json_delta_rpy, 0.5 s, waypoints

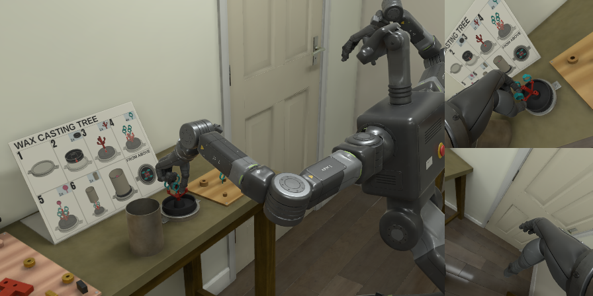R 345 -366 281, 0 0 -100, 100 0 0, 96, tips 15 -12 123, 21 106 124, 4 106 125, -13 107 122, -28 104 102. L 484 505 89, 0 0 -100, -100 1 0, 9, tips 15 -30 124, 15 -64 125, 6 -44 74, -10 -41 65, -22 -39 59. Base. Camera -438 1416 787, 58 -70 -41, -78 -62 -4

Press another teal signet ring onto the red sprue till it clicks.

{"right": {"position": {"x": 0.1, "y": 0.1, "z": 0.0}}, "left": {"position": {"x": -1.8, "y": -5.2, "z": 18.5}, "grip": 0.12, "thumb": {"thumb_x": 0.0, "thumb_y": 1.9, "thumb_z": 0.0}, "index": {"index_x": -1.1, "index_y": -1.1, "index_z": 1.3}, "middle": {"middle_x": -0.1, "middle_y": -0.1, "middle_z": 0.1}, "ring": {"ring_x": 0.0, "ring_y": 0.0, "ring_z": 1.0}, "little": {"little_x": 0.6, "little_y": -0.1, "little_z": -0.4}}}
